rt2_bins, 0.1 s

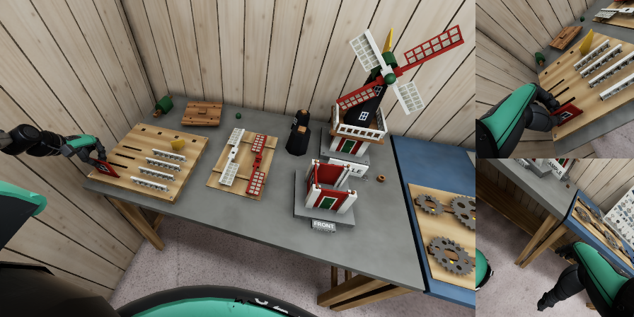R 115 -449 797, 1 1 -100, 100 0 1, 96, tips 15 -12 123, 21 106 124, 4 106 125, -13 107 122, -28 104 102. L 369 598 919, 0 0 -100, -100 -1 0, 3, tips 15 -37 125, 24 -54 126, 7 -55 126, -10 -40 66, -21 -39 59. Base. Head 17 49. Camera 79 23 1455, 62 19 -76, 30 -96 0

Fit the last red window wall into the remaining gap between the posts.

0 128 128 128 128 128 128 0 128 128 128 128 128 128 128 128 128 128 128 128 128 128 128 128 128 128 128 128 128 254 129 124 126 128 130 127 128 130 127 128 128 128 128 128 128 128 128 128 128 128
